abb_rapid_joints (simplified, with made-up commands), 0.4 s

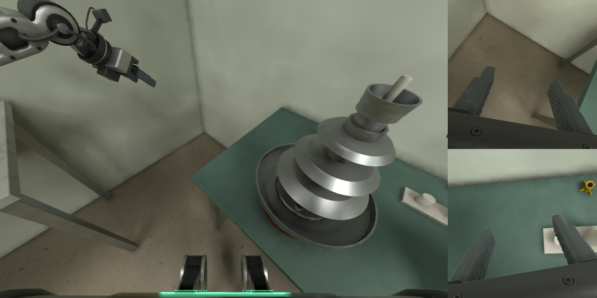R joints 87 108 -80 110 -110 68 41, 362 -593 244, 47 -35 -81, -59 -81 0, 69. L joints 101 57 -92 93 -92 57 13, 590 255 282, 59 -27 -76, -42 -91 0, 64. Torso joints 340. Base. Head 0 49. Camera 118 0 490, 66 0 -75, 0 -100 0
T_ROB_R: MoveAbsJ [87.3,107.9,-80.4,109.8,-110.0,68.5,41.4], v10, fine, tool0;
T_ROB_R: g_MoveTo 69.4;
T_ROB_L: MoveAbsJ [100.7,57.3,-92.0,92.7,-92.4,57.3,12.8], v10, fine, tool0;
T_ROB_L: g_MoveTo 63.9;
Set_torso [339.6];
Set_base [0.0,0.0,0.0];
Set_head [0.0,48.6];

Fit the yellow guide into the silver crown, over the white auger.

T_ROB_R: MoveAbsJ [83.4,104.7,-85.0,102.3,-118.2,65.1,55.4], v200, fine, tool0;
Set_head [0.1,48.6];
